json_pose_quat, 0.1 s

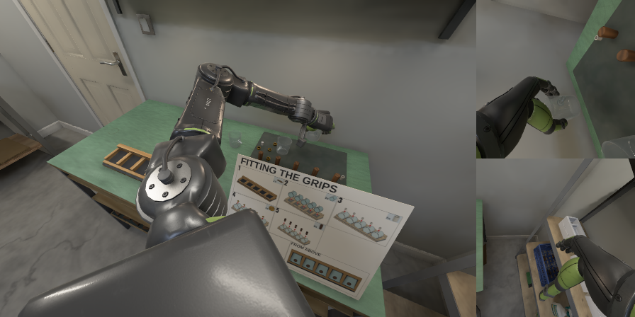R 506 -190 505, 0 0 -100, 100 0 0, 96, tips 15 -12 123, 21 106 124, 4 106 125, -13 107 122, -28 104 102. L 604 492 161, 40 53 -75, -83 56 -5, 53, tips 15 -13 124, 24 -79 125, 5 -82 125, -10 -42 56, -22 -41 51. Base. Head 66 46. Camera 56 74 614, 28 63 -72, 91 -41 0
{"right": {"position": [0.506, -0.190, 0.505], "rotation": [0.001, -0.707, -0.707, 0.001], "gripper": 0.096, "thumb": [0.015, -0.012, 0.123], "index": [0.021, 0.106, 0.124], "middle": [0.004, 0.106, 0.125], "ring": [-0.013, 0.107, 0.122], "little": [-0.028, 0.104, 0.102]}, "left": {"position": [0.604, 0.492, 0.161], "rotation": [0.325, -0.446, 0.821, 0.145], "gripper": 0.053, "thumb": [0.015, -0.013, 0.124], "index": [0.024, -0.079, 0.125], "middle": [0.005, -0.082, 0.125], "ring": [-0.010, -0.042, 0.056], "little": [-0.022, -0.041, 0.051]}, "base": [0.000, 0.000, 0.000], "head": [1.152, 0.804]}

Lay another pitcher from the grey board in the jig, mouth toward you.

{"right": {"position": [0.506, -0.189, 0.505], "rotation": [0.000, -0.707, -0.707, 0.001]}, "left": {"position": [0.599, 0.495, 0.167], "rotation": [0.324, -0.457, 0.816, 0.143], "gripper": 0.038, "thumb": [0.017, -0.048, 0.116], "index": [0.022, -0.061, 0.122], "middle": [0.005, -0.063, 0.120], "ring": [-0.011, -0.043, 0.056], "little": [-0.022, -0.042, 0.051]}, "head": [1.150, 0.803]}
